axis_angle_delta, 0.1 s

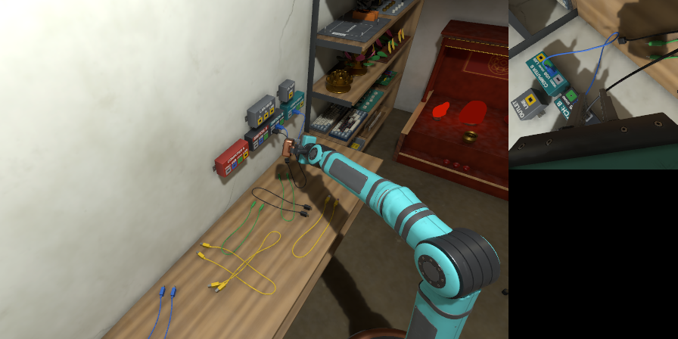R 809 -390 218, 83 -40 -39, -17 49 -85, 24. Camera 213 449 1037, 52 -51 -68, -73 -68 -6

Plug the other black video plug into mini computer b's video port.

position: -0.1 -0.1 -0.1; rotation: 0.47 -0.88 -0.03 0.5; gripper: 3.5
